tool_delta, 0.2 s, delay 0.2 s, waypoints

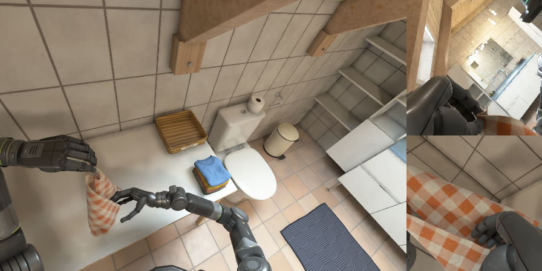R -127 768 231, -69 0 -72, -72 0 69, 62, tips 15 9 124, 21 87 126, 4 85 125, -13 85 122, -27 84 110. L -181 513 255, 71 68 19, -70 71 5, 0, tips 15 -42 123, 21 -56 125, 4 -54 125, -13 -51 122, -27 -52 109. Base. Camera 994, 18 76 62, 97 -23 0

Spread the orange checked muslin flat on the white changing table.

R499502495514500500488t500506500i500494500m500493500r500493500l499506498 L499500500500500500501t500498499i500502499m500500499r500500500l500500500 B500500500
